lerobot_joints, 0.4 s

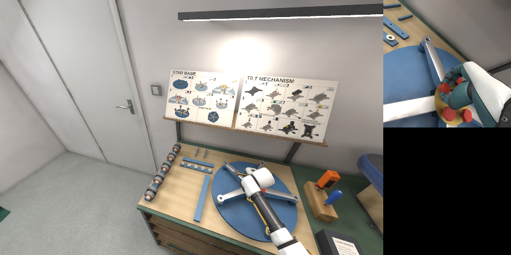R joints 0 27 95 7 -62 34, 444 -429 114, 0 0 -100, 89 -46 0, 18, tips 16 32 123, 24 66 125, 6 65 124, -10 40 61, -21 39 55. Torso joints 437. Base. Head -13 35. Camera 76 -25 817, 80 -18 -58, -22 -98 0
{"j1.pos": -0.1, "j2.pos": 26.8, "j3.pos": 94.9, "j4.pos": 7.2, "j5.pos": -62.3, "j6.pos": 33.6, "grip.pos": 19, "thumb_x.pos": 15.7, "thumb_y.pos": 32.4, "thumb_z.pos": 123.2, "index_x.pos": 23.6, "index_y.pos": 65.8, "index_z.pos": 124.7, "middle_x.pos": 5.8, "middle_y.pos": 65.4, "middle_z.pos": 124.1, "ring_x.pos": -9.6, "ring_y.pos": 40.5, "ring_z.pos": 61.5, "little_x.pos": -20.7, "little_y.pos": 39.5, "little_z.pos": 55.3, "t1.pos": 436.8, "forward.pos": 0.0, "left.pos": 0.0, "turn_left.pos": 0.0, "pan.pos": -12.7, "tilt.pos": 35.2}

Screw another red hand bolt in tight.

{"j1.pos": 10.4, "j2.pos": 14.9, "j3.pos": 84.0, "j4.pos": -20.0, "j5.pos": -81.4, "j6.pos": 70.9, "grip.pos": 4, "thumb_x.pos": 16.3, "thumb_y.pos": 51.0, "thumb_z.pos": 116.2, "index_x.pos": 22.6, "index_y.pos": 55.7, "index_z.pos": 121.7, "middle_x.pos": 6.3, "middle_y.pos": 56.2, "middle_z.pos": 121.1, "ring_x.pos": -9.5, "ring_y.pos": 41.4, "ring_z.pos": 56.8, "little_x.pos": -20.6, "little_y.pos": 39.7, "little_z.pos": 52.8, "t1.pos": 436.8, "forward.pos": 0.0, "left.pos": 0.0, "turn_left.pos": 0.0, "pan.pos": -12.7, "tilt.pos": 35.2}
